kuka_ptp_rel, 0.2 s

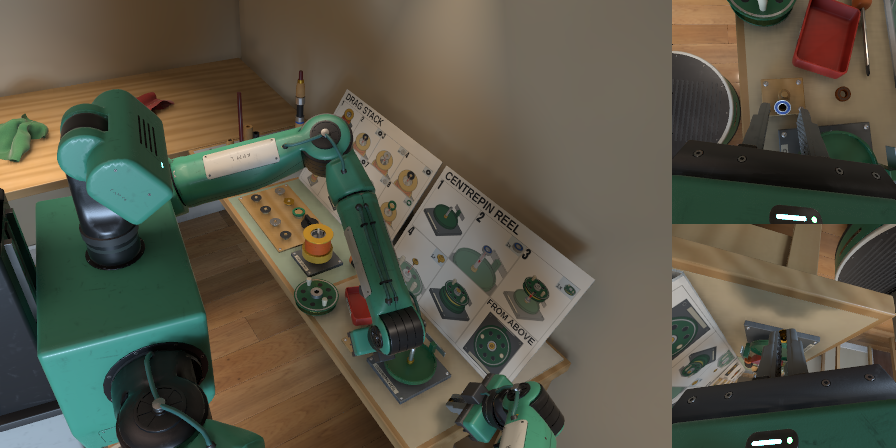R joints 93 56 -108 98 -51 57 -98, 576 -223 49, -9 64 -77, -86 -44 -27, 8. L joints 106 -8 -119 92 104 -93 -3, 481 -30 43, 6 56 -83, 100 -9 1, 33. Torso joints 522. Base. Camera 85 -654 949, 34 70 -63, 92 -39 6

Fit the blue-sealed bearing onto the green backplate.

R: GRIP(0.0)
L: PTP_REL {A1 -0.14, A2 -0.31, A3 -0.07, A4 -0.12, A5 0.00, A6 -0.28, A7 -0.17}
